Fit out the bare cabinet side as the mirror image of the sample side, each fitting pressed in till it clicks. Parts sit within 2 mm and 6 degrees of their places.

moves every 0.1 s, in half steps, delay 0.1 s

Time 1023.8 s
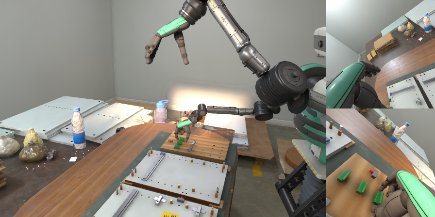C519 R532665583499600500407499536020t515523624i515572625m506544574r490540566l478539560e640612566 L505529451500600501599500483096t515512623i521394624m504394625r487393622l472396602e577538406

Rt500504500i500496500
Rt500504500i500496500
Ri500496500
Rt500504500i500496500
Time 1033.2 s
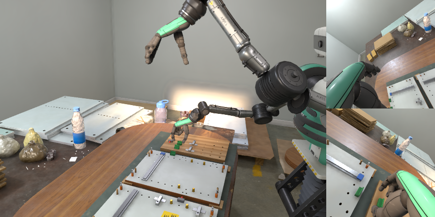C519 R525651554491599490407495535023t515520624i515573626m506544574r490540566l479539560e636615561 L505529451500600501599500483096t515512623i521394624m504394625r487393622l472396602e577538406

R509528587515500490500
R507538565513500491500
R504538537509500493500
R503530514
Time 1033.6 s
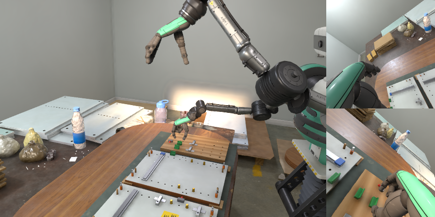C519 R527657571499600499406499535023t515520624i515573626m506544574r490540566l479539560e636612564 L505529451500600501599500483096t515512623i521394624m504394625r487393622l472396602e577538406

R500516500
R502508498502500500500
R500500498
hold
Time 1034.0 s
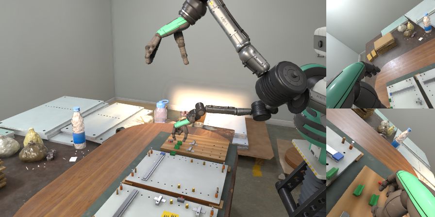C519 R527660571499600500406499535023t515520624i515573626m506544574r490540566l479539560e636612564 L505529451500600501599500483096t515512623i521394624m504394625r487393622l472396602e577538406

hold
R500506500
R502512500
R502520498
R502520498
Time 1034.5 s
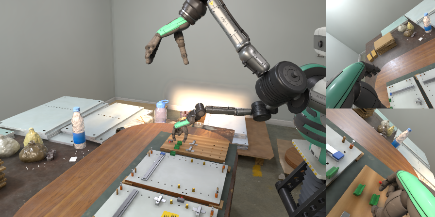C519 R528661571499600501406499535023t515520624i515573626m506544574r490540566l479539560e636613563 L505529451500600501599500483096t515512623i521394624m504394625r487393622l472396602e577538406

R502518500
R500512502
hold
hold
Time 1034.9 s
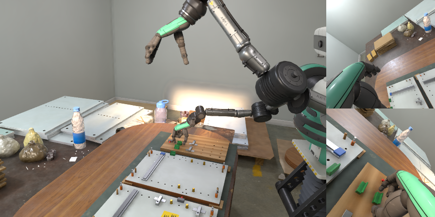C519 R528664571499600500406499535023t515520624i515573626m506544574r490540566l479539560e636613563 L505529451500600501599500483096t515512623i521394624m504394625r487393622l472396602e577538406

hold
Rt500504501i500494500
hold
Rt500505500i500493499
Rt500506500i500493500
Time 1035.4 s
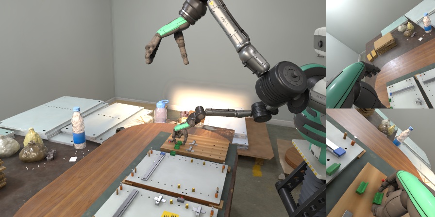C519 R527665571499600500406499535018t515523625i515569626m506544574r490540566l479539560e636613563 L505529451500600501599500483096t515512623i521394624m504394625r487393622l472396602e577538406

Rt500506500
Rt500502499i500499499
Rt501506498i501495498m500500499r500500499l500500499
Rt501510497i501490497m500500497r500500497l500500497
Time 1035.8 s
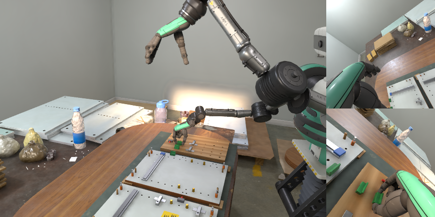C519 R527664571499600501406499535014t515526625i515566626m506544574r490540566l479539560e636613563 L505529451500600501599500483096t515512623i521394624m504394625r487393622l472396602e577538406

Rt501511497i501489497
Rt501511498i502488497m500500497r500500497l501500497
Rm500500497r500500497l501501498
Rm500500497l501501498
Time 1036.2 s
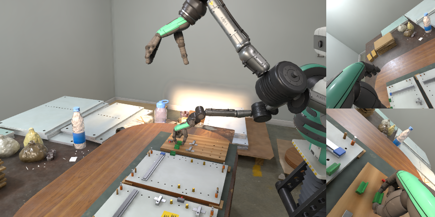C519 R527665571499600501406499535013t515527624i516565625m507544571r490540562l479540556e636613563 L505529451500600501599500483096t515512623i521394624m504394625r487393622l472396602e577538406

Rt501512497i501489497m500500497r500500497l500500498
R502498498
R502488500m500500497r500501497l500500498
R500472500
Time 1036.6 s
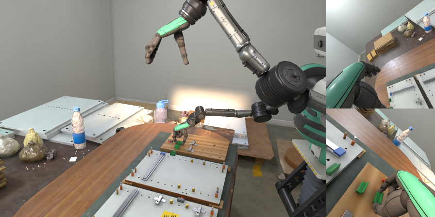C519 R528664571499600500406499535012t515527624i515565625m507544568r490540559l479540554e636613563 L505529451500600501599500483096t515512623i521394624m504394625r487393622l472396602e577538406

R500448498t501511497m500500497l500501498
R501432490500502500500
R504432458m500501497r499501499
R508444422e498500500
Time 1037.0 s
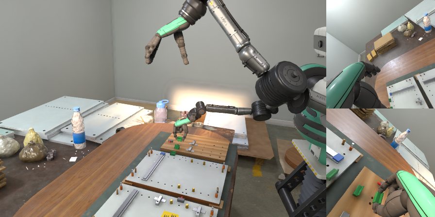C519 R528656570499600501406499535013t515527624i515565625m507544565r490541557l478541552e636612564 L505529451500600501599500483096t515512623i521394624m504394625r487393622l472396602e577538406

R511466397e495508489
R511484391r500501499l500501499
R512508389498500500500
R511526395
